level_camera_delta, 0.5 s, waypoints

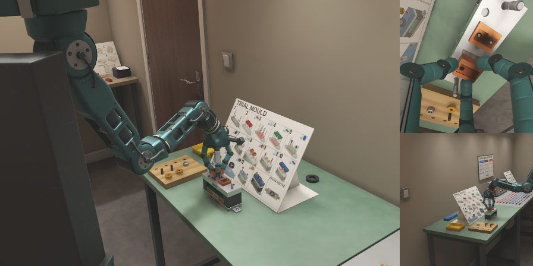R 19 635 1152, -1 100 -1, -86 -1 -51, 29, tips 0 -21 151, 21 12 152, -20 11 152. Base. Camera 746, -3 39 92, 100 7 0

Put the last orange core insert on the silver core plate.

R500509499500500500485t500507497i481495492m520495491 B500500500
